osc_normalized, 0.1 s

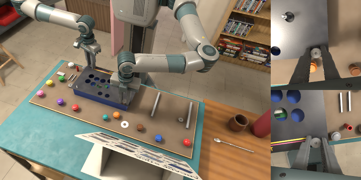R 454 -119 84, 0 0 -100, -28 -96 0, 23. L 619 150 84, -1 0 -100, -8 100 0, 23. Base. Camera 1128 319 825, -62 -15 -77, -32 94 8

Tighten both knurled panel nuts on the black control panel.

[0.000, 0.000, 0.000, -0.001, 0.000, -0.312, 0.80, 0.000, 0.001, 0.006, 0.001, 0.002, -0.312, 0.79, 0.000, 0.000, 0.000]
